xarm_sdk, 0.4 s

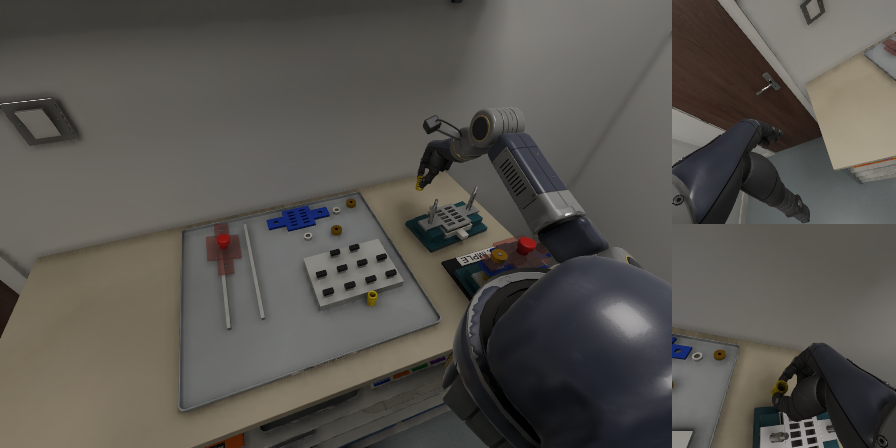R 496 -578 154, 16 23 -96, 82 -57 0, 6, tips 15 33 124, 15 63 126, 7 45 62, -10 43 56, -22 42 51. L 368 451 346, 0 0 -100, -100 0 0, 96, tips 15 12 123, 21 -106 124, 4 -106 125, -13 -107 122, -28 -104 102. Base. Head -34 44. Camera 100 -47 605, 59 -41 -70, -57 -83 0
right.set_servo_cartesian([495.8, -577.8, 153.6, -179.9, -16.1, 55.1])
right.set_gripper_position(49)
right.move_thumb(15.0, 33.2, 124.1)
right.move_index(15.5, 62.5, 125.7)
right.move_middle(6.6, 45.1, 62.4)
right.move_ring(-10.1, 42.8, 56.0)
right.move_little(-21.9, 41.8, 50.8)
left.set_servo_cartesian([367.7, 450.6, 346.3, 179.8, -0.1, -90.0])
left.set_gripper_position(850)
left.move_thumb(15.1, 12.0, 123.1)
left.move_index(21.1, -105.7, 124.2)
left.move_middle(4.0, -106.2, 125.3)
left.move_ring(-12.5, -106.9, 121.5)
left.move_little(-28.1, -104.4, 102.2)
base.move(0.0, 0.0, 0.0)
head.move(-34.4, 44.0)

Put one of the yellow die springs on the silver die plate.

right.set_servo_cartesian([447.5, -656.6, 172.3, -179.9, -16.0, 55.1])
right.set_gripper_position(0)
right.move_thumb(16.8, 45.1, 120.7)
right.move_index(17.5, 51.2, 121.9)
right.move_middle(6.6, 45.0, 62.1)
right.move_ring(-10.2, 43.1, 55.9)
right.move_little(-21.4, 41.8, 50.7)
left.set_servo_cartesian([367.6, 450.5, 346.5, 179.9, -0.1, -90.0])
base.move(-0.1, -0.1, 0.0)
